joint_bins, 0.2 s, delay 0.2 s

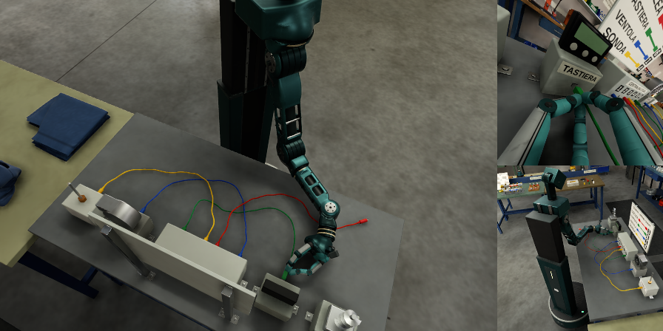R joints 2 16 73 102 42 -7, 561 -236 46, 10 -99 -13, -99 -11 8, 1, tips 0 -5 152, 9 5 153, -9 5 153. Torso joints 656. Base. Camera 689 -523 1032, -45 31 -83, 51 86 5

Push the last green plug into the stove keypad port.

130 130 123 125 126 133 0 128 128 128 128 128 128 128 128 128 128 128 128 128
